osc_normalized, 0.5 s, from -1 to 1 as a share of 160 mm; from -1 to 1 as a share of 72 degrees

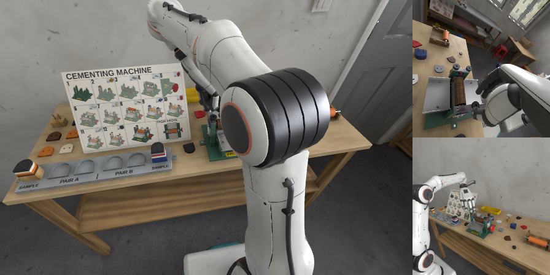R 529 26 191, 2 -1 -100, -56 -83 0, 37, tips 21 37 177, 33 95 178, 9 95 178, -14 57 94, -31 56 84. Base. Head -10 46. Camera 21 143 588, 69 -12 -72, -17 -99 0

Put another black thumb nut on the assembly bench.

[0.001, 0.012, -0.136, -0.003, 0.001, -0.004, 0.46, 0.000, 0.000, 0.000, 0.000, 0.000, 0.000, 0.000, 0.000, 0.000, 0.000, 0.000, 0.000, 0.000, 0.000, 0.000, 0.000, 0.000, 0.000, 0.000, 0.000]
